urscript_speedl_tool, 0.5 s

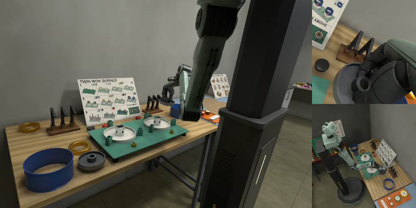R 118 344 1219, 0 100 1, -46 -1 89, 26, tips 20 33 149, 31 78 150, 8 79 149, -13 52 68. Base. Camera 503, 3 30 95, 99 -10 0

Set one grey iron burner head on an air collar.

speedl(in_tool([0.166, -0.151, 0.007, 0.00, 0.01, -0.28]), a=5)
rq_move(230)
set_thumb([0.000, 0.000, 0.000])
set_index([0.000, 0.000, 0.000])
set_middle([0.000, 0.000, 0.000])
set_ring([0.000, 0.000, 0.000])
set_base([0.000, 0.000, 0.000])
